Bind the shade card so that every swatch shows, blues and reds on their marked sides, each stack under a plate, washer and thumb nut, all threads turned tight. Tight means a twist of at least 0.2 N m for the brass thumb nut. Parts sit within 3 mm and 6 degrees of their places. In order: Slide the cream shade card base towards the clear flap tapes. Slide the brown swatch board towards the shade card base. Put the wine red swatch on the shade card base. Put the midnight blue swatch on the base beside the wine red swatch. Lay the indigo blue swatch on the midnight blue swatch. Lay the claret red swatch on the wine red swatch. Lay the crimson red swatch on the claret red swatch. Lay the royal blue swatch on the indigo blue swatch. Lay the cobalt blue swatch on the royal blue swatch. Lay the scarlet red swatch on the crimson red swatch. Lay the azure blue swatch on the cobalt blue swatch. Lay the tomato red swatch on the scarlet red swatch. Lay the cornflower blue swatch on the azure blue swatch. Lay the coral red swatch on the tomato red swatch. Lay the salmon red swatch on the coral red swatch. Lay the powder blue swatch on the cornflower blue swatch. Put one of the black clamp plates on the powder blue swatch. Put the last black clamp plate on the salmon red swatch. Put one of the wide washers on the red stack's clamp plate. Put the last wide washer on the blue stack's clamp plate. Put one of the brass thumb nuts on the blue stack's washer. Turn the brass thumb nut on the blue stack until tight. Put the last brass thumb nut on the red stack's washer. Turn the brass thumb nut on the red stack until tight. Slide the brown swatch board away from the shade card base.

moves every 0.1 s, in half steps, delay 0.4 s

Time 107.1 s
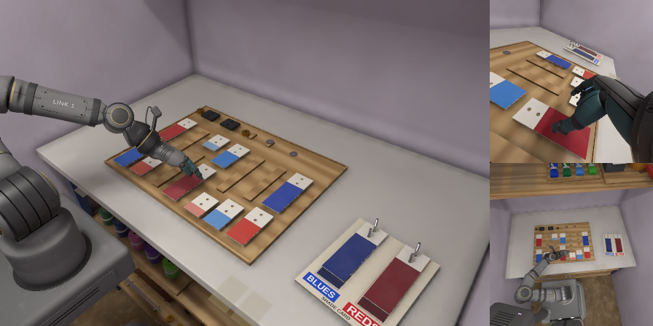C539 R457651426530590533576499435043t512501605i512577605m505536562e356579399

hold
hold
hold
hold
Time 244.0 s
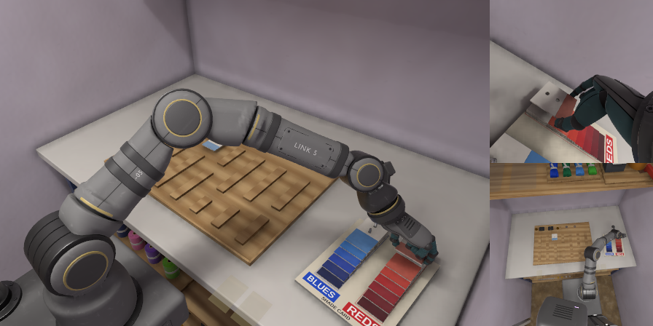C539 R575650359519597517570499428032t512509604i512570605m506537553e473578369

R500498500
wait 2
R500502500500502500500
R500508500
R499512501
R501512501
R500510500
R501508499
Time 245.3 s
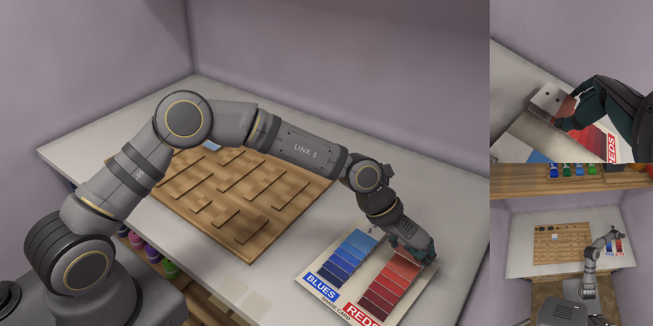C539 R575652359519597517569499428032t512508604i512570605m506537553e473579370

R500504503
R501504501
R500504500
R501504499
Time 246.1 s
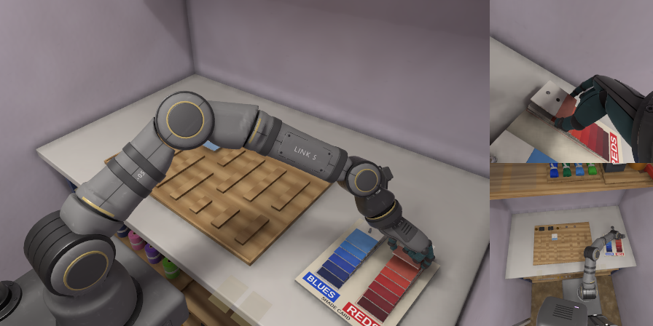C539 R575654359519597517569499428032t512509604i512570605m506537553e473580370

hold
R500502500
R500508500
R500514500
R500520500
R500520500
R500520500
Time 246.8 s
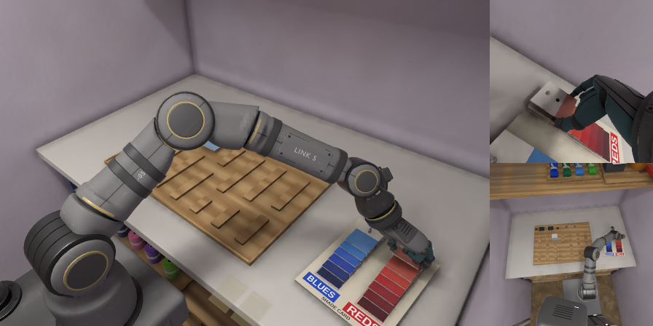C539 R575654359519597517569499428032t512509604i512570605m506537553e473580370

hold
hold
hold
hold
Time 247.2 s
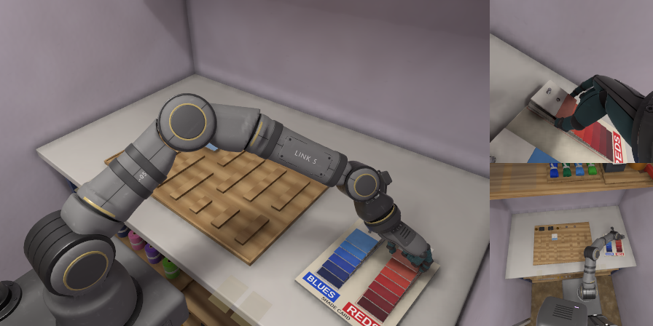C539 R575657359519597517569499428032t512509604i512570605m506537553e474582370

Rt500508500i501492500
Rt500499500i500499500
Ri500501500
Rt500499500i500501500
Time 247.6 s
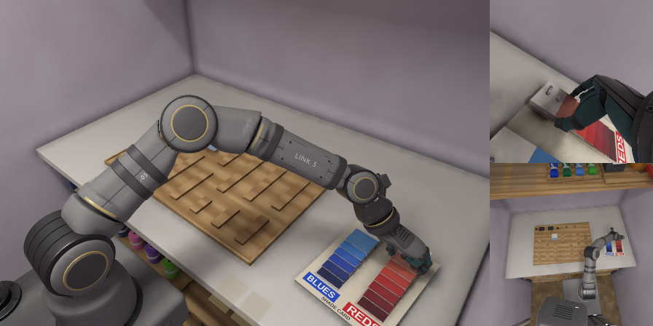C539 R575658359519597517569499428032t512509604i512570605m506537553e474582371

Rt500498500i500502500
Rt500497500i500502500
Rt500494500i500506500m500499504
Rt500495500i500504500m500500505
Rt500497500m500500505
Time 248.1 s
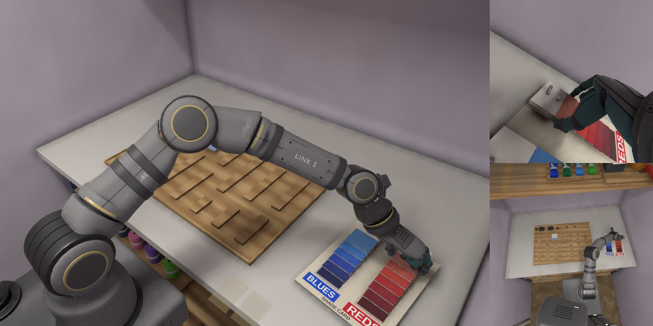C539 R575658359519597517569499428036t512506604i512573605m506537553e474582371

Rm500500505
R501488499m500500505
R501468499
R501446499
R500430500
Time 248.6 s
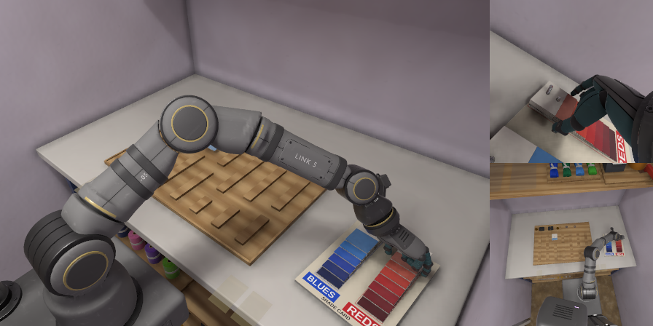C539 R575658359519597517569499428043t512501604i512577605m506537558e474582371

R500436500
R500456500
hold
hold
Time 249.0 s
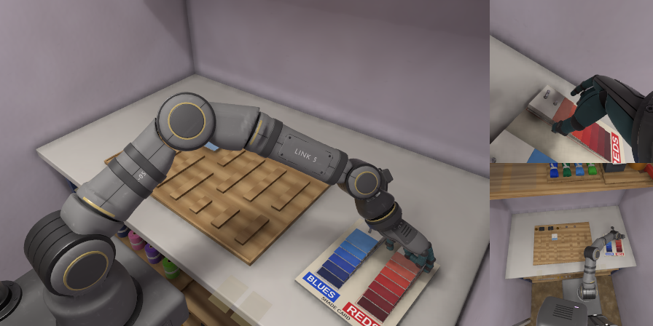C539 R575654359519597517569499428043t512501604i512577605m506537562e474581370

hold
hold
B500504500
B500513500
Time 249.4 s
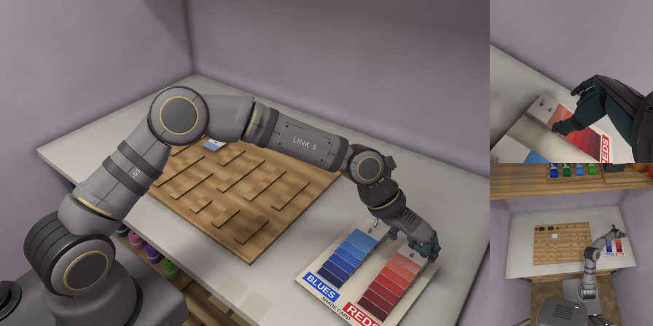C539 R575647359519597517569499428043t512501604i512577605m506537562e472577369

B500528500
B500543500
B500555501
B500562501
B500564501
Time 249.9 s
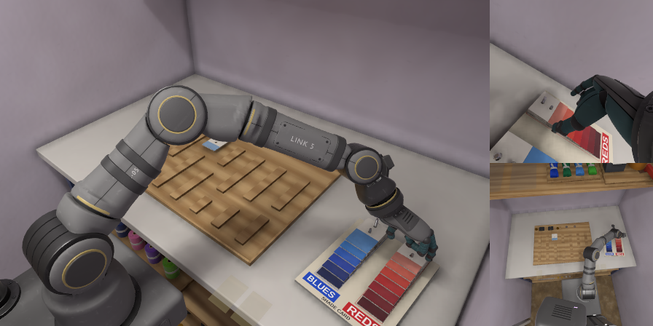C539 R573647361519597517569499428043t512501604i512577605m506537562e470577370

B500563500
B500558500
B500549500
B500537501
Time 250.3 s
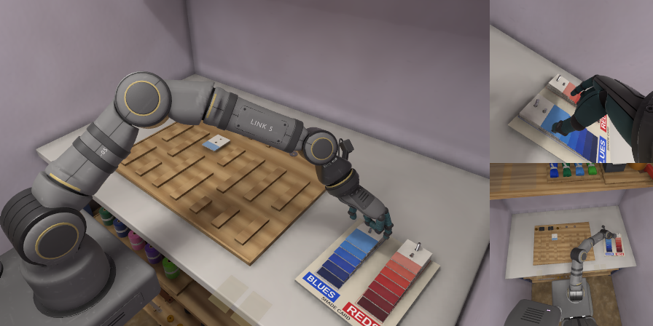C539 R556647376519597517569499428043t512501604i512577605m506537562e455577383

B500522501
hold
hold
hold
